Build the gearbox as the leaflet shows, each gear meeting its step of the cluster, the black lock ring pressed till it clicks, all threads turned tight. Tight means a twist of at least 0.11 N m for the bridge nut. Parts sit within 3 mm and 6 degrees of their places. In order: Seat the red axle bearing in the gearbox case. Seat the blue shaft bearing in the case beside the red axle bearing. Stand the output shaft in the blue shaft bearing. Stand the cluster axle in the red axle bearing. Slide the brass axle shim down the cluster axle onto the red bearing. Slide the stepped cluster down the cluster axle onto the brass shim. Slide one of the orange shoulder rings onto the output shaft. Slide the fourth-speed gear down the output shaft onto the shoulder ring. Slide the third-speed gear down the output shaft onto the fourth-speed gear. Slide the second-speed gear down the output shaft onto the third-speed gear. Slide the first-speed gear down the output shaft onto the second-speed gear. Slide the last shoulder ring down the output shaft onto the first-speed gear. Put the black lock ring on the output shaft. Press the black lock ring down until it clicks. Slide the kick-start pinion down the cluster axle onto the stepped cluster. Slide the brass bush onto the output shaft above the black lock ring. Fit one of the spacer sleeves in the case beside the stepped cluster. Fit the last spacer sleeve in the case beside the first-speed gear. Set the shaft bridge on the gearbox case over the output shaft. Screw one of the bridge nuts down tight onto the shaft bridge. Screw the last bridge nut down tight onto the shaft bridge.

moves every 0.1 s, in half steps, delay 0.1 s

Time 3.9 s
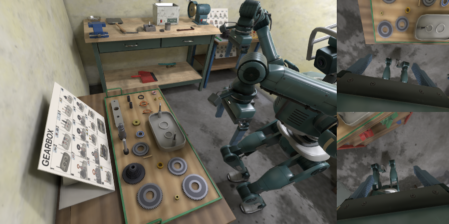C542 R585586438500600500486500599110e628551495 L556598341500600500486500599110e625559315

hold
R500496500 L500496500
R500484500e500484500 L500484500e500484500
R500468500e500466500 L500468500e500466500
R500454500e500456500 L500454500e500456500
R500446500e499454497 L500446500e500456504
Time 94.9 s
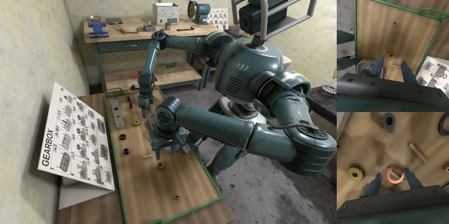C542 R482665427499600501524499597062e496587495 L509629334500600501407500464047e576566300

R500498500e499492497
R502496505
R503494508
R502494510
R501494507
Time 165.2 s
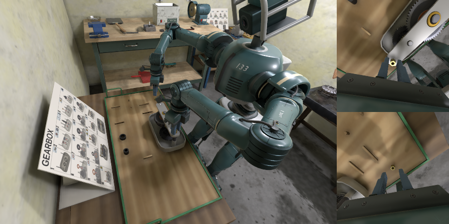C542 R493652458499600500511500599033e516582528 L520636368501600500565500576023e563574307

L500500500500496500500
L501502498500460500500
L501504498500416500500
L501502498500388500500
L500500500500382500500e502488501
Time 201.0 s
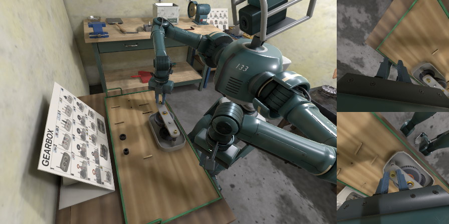C542 R501636416499600501599501484022e497567489 L542619318501600500424500565026e610573289

R500500500500382500500
R500500500500382500500e499504502
R500500500500380500500
R500500500500380500500
R500500500500382500500
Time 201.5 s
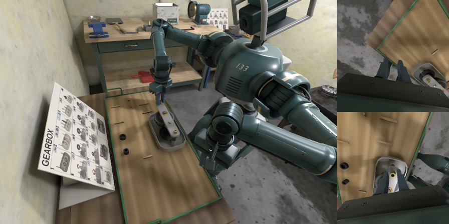C542 R501636416499600501550500586022e496570489 L542620318501600500424500565026e610573289

R500500500500380500500e500502500
R500500500500380500500
R500500500500380500500
R500500500500380500500
R500500500500400500478
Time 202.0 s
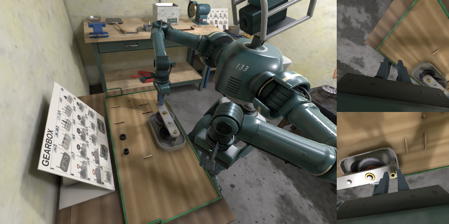C542 R501636416499600500455499589022e496572490 L542620318501600500424500565026e610573289

R500500500500444500500
hold
R500500500500498500500
R500500500500518500500e501494498
R500500500500564500500
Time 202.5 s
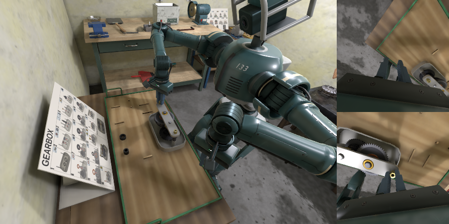C542 R501636416499600500420499560013e496573490 L542620318501600500424500565026e610573289

R500500500500602500500
R500500500500616500500e502488496
R500500500500620500500
R500500500500620500500
R500500500500620500500
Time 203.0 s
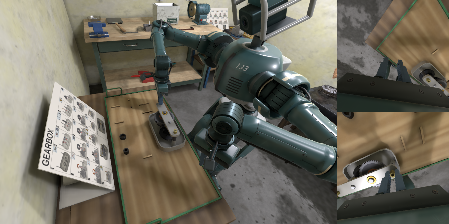C542 R501636416499600500492499600013e496571490 L542620318501600500424500565026e610574289

R500500500500620500500e501490498
R500502500500620500500
R500502500500620500500
R500502500500608500500e502490501
R500500500500578500500
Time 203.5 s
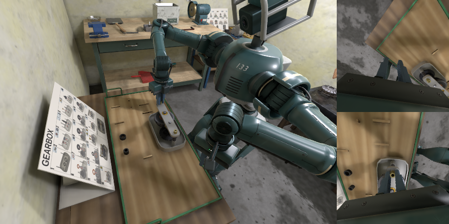C542 R501636416499600501585500553013e496569489 L542620318501600500424500565026e610573289

R500500500500554500500
R500500500500542500500
R500500500500540500500
R500500500500538500500
R500502500500552500500
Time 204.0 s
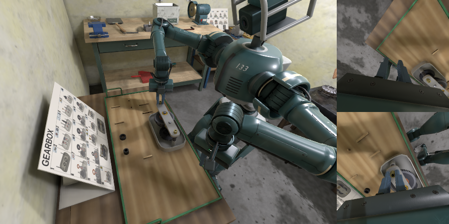C542 R501636416499600501600501502013e496568489 L542620318501600500424500565026e610573289

R500502500500582500500e502490501
R500502500500608500500
R500502500500616500500
R500502500500618500500
R500502500500620500500e504484497
